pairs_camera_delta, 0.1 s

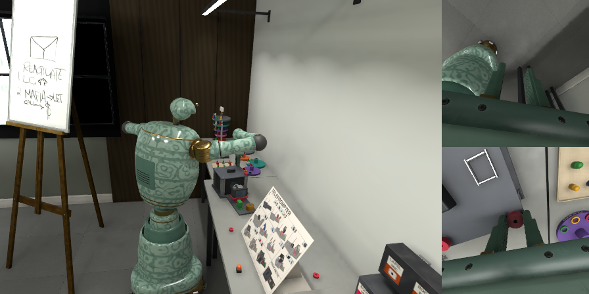R 114 116 1907, -4 94 35, -20 -35 92, 25. L -411 111 2156, -5 94 34, 77 -18 62, 32. Base. Camera 919, 4 -94 -35

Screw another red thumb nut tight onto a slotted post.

R: position x=+0 y=+0 z=+1 rotation rx=-0.3 ry=+10.9 rz=+4.1 grip=+15 | L: position x=+0 y=+0 z=+0 rotation rx=+0.1 ry=+0.0 rz=-0.1 | base forward=+0 left=+0 turn_left=+0.0
